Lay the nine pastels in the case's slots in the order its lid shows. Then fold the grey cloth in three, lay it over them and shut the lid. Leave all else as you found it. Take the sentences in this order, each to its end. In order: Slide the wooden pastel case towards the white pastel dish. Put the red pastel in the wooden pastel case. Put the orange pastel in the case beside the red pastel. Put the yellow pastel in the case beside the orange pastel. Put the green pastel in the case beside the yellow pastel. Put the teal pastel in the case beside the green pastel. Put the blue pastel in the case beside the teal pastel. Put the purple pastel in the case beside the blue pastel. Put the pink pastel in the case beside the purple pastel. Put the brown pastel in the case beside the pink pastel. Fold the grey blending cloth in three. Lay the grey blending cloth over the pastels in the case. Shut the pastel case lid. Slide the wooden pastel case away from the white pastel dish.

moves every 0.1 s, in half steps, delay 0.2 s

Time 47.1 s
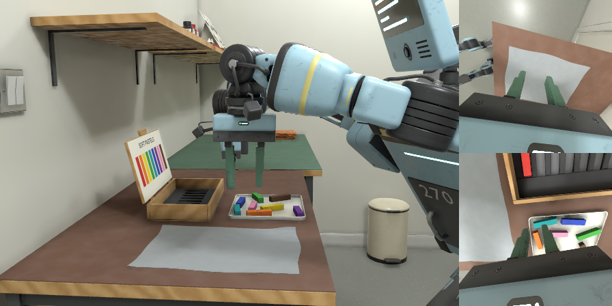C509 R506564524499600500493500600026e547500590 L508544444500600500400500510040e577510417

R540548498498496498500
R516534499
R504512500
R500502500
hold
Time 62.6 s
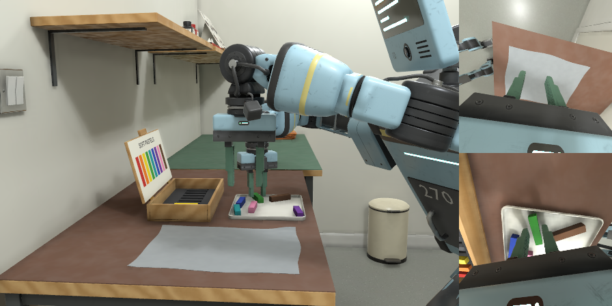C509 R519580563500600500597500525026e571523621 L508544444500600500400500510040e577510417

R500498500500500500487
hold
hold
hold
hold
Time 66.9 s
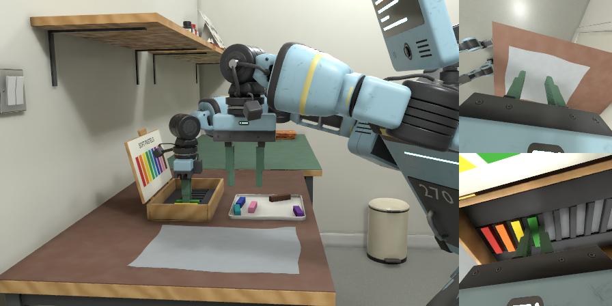C509 R469580548500600500508500600020e538512580 L508544444500600500400500510040e577510417

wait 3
R500472500
R504444498500506500503
R527430487500530500500
R549436478500556500500
R563460473500572500500
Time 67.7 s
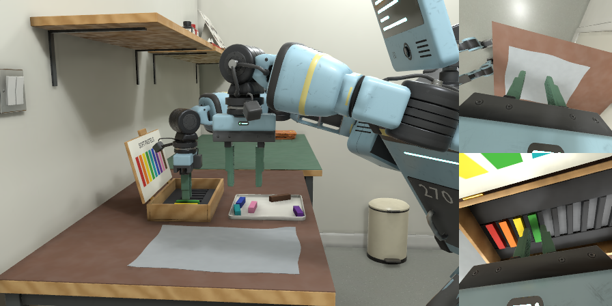C509 R470572547500600500513500599023e540507582 L508544444500600500400500510040e577510417

R570486467500582500500
R572500467500586500500
R574500465498588500500
R574502465498588500503
R572508467498586498500
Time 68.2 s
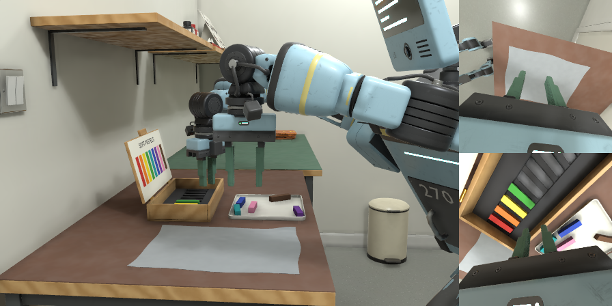C509 R490565538499600500581500559023e548498589 L508544444500600500400500510040e577510417

R559524473500570498500
R541544482500548500500
R522538491500528500500
R508516496
hold
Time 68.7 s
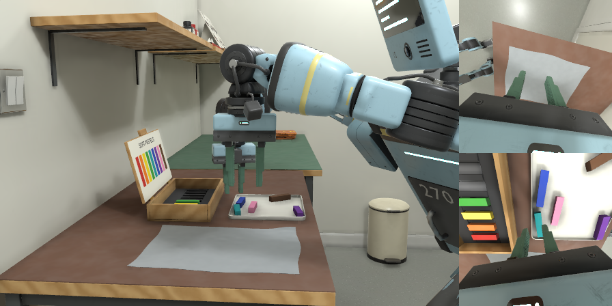C509 R504572532499600501600501507026e550494590 L508544444500600500400500510040e577510417

hold
hold
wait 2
R500516498498500500500
R500534494
R500538496
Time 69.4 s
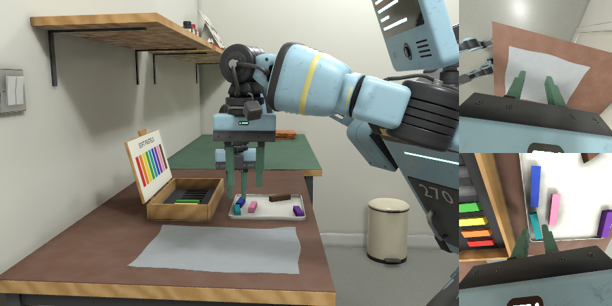C509 R504573532500600500600500506026e550495590 L508544444500600500400500510040e577510417

R500530498
R500516498500500500500
hold
hold
R500500500500500500487
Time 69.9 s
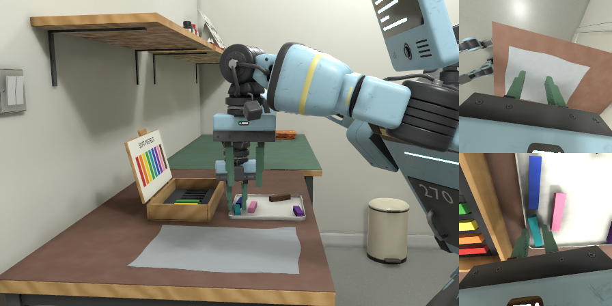C509 R504580531500600500600500506026e548497588 L508544444500600500400500510040e577510417

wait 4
R500500500500500500497
hold
hold
R498474500
R496446504500496500500
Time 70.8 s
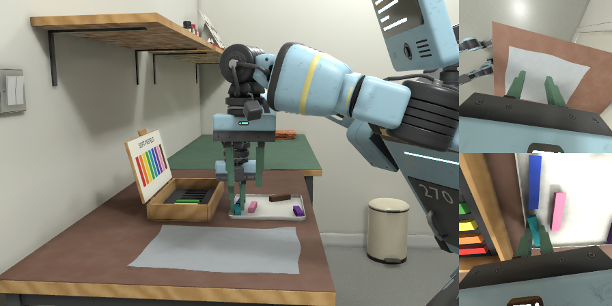C509 R504580531500600500600500506015e548497588 L508544444500600500400500510040e577510417

R479432515500476500500
R461436528500452500500
R444460540500434500500
R434486547500424500500
R430500549500418500500
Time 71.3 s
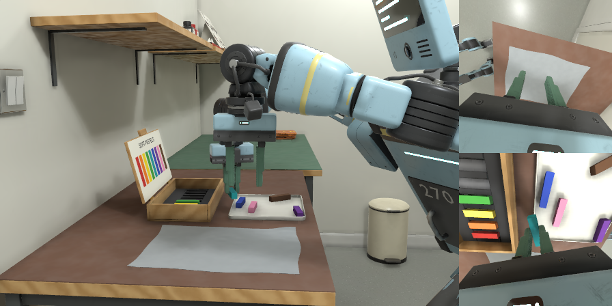C509 R498566535500600499595501531015e550496591 L508544444500600500400500510040e577510417

R432500549502418500500
R434500549502418502500
R432504547500418502500
R438520543500424500500
R446538538502434500500
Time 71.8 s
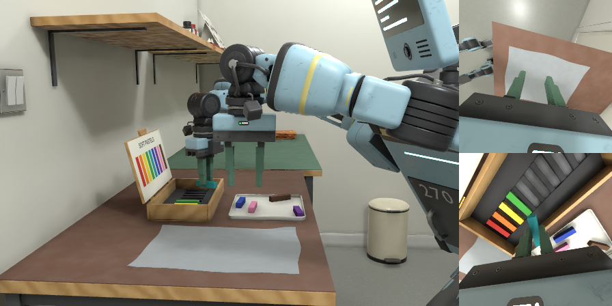C509 R479565549500600499548501588015e544503588 L508544444500600500400500510040e577510417

R467548523502458502500
R488548507500482502500
R498528502
hold
R500500500
